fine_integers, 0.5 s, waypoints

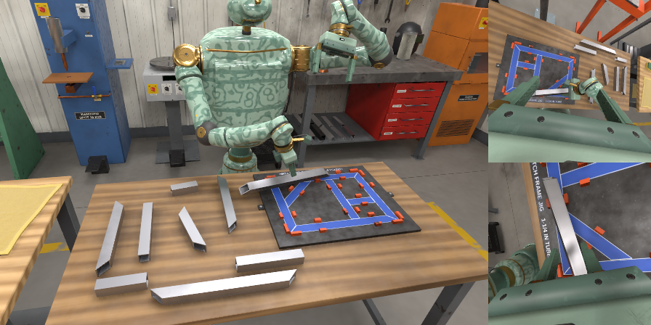R 399 114 91, -15 36 -92, 99 5 -14, 42. L 406 210 456, 51 -26 -82, -10 -97 24, 110. Base. Camera 1311 -283 739, -82 19 -54, 21 98 3
39856,11437,9101,-19357,-19740,-2148,4215,40634,20958,45605,27728,-517,7831,11000,0,0,0

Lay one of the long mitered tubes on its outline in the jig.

41103,10654,8310,-17762,-19007,1440,4220,40696,20966,45579,27724,-519,7826,11000,-2,-12,1
